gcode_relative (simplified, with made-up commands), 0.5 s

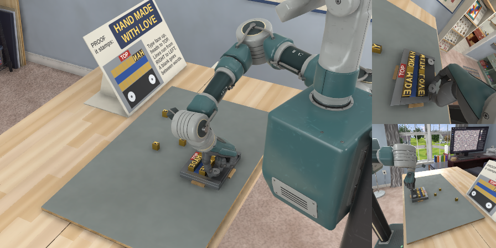R 349 -18 50, 1 4 -100, -15 -99 -4, 9, tips 12 30 124, 16 64 125, 6 44 69, -10 40 61, -21 40 55. Camera -283 707 885, 59 -57 -58, -70 -72 0

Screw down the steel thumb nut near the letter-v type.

G91 G1 X-0.3 Y0.9 Z0.1 A-0.1 B-0.2 C33.8 S14.4
M100 (thumb) -3.5 -16.2 3.2
M100 (index) -1.1 12.0 3.0
M100 (middle) 0.1 0.1 1.5
M100 (ring) 0.1 0.0 1.4
M100 (little) -0.4 -1.2 1.4
